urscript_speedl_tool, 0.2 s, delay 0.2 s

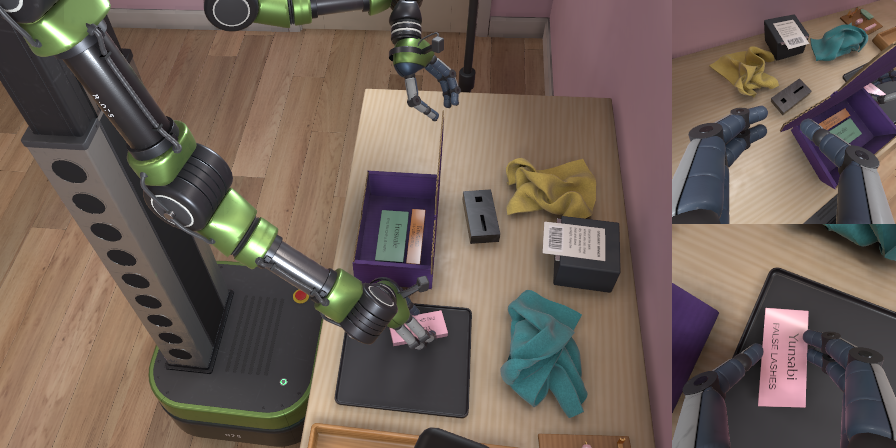R 61 1152 613, 50 86 7, 29 -9 -95, 43, tips 0 -31 144, 12 29 146, -12 31 146. L 129 959 996, 47 73 -50, -68 -6 -73, 36, tips 0 27 145, 12 -26 147, -12 -26 147. Base. Camera 1175, -7 80 60, 100 9 0

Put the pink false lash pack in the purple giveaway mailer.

speedl(in_tool([0.007, -0.097, -0.198, -0.10, -0.03, 0.19]), a=5) # right
rq_move(199) # right
set_thumb([0.000, 0.000, 0.000]) # right
set_index([0.000, 0.000, 0.000]) # right
set_middle([0.000, 0.000, 0.000]) # right
speedl(in_tool([0.000, 0.002, -0.001, 0.00, 0.00, 0.00]), a=5) # left
rq_move(182) # left
set_thumb([0.000, 0.000, 0.000]) # left
set_index([0.000, 0.000, 0.000]) # left
set_middle([0.000, 0.000, 0.000]) # left
set_base([0.000, 0.000, 0.00])
